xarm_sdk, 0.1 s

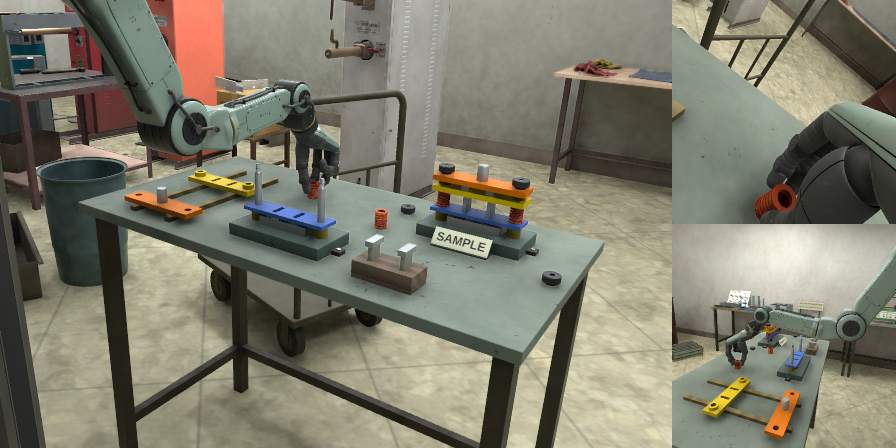R 540 463 35, 0 0 -100, 74 67 0, 23, tips 20 30 149, 31 71 151, 8 75 150, -13 48 80. Base. Camera 218 -998 507, 24 90 -36, 97 -24 4
arm.set_servo_cartesian([540.1, 463.1, 35.4, -179.9, -0.1, 132.4])
arm.set_gripper_position(172)
arm.move_thumb(19.6, 30.5, 149.0)
arm.move_index(30.6, 70.6, 150.6)
arm.move_middle(8.4, 75.1, 149.7)
arm.move_ring(-13.4, 48.3, 80.1)
base.move(0.0, 0.0, 0.0)

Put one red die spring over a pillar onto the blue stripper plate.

arm.set_servo_cartesian([540.1, 463.1, 35.3, -179.8, -0.1, 132.4])
arm.set_gripper_position(43)
arm.move_thumb(19.5, 39.3, 147.0)
arm.move_index(30.5, 71.2, 149.0)
arm.move_middle(8.4, 69.9, 148.5)
arm.move_ring(-13.4, 48.3, 77.1)
base.move(0.1, 0.0, 0.0)
